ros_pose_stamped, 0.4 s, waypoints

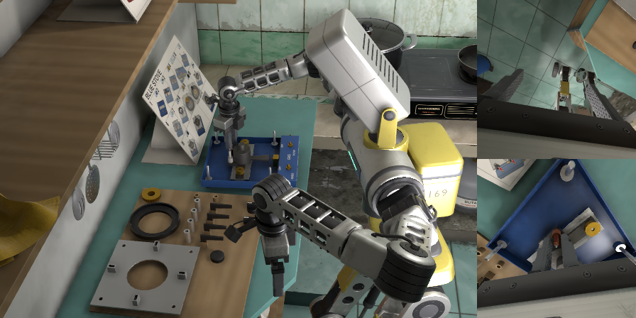R 364 -533 83, 0 1 -100, -67 -74 -1, 17. L 340 250 321, 0 0 -100, 0 -100 0, 110. Base. Camera 467 1188 1338, -6 -79 -61, -99 11 -5
right_pose: {position: {x: 0.3636, y: -0.5329, z: 0.0833}, orientation: {x: -0.932, y: 0.362, z: 0.000, w: 0.004}}
right_gripper: {position: 0.0173}
left_pose: {position: {x: 0.3402, y: 0.2495, z: 0.3212}, orientation: {x: 1.000, y: 0.001, z: 0.000, w: 0.000}}
left_gripper: {position: 0.1100}
base: {forward: 0.0000, left: 0.0000, turn_left: 0.000}

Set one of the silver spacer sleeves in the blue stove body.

right_pose: {position: {x: 0.3798, y: -0.4995, z: 0.1365}, orientation: {x: -0.931, y: 0.366, z: 0.000, w: 0.004}}
right_gripper: {position: 0.0323}
left_pose: {position: {x: 0.3400, y: 0.2496, z: 0.3214}, orientation: {x: 1.000, y: 0.001, z: 0.000, w: 0.000}}
base: {forward: -0.0001, left: 0.0000, turn_left: 0.000}
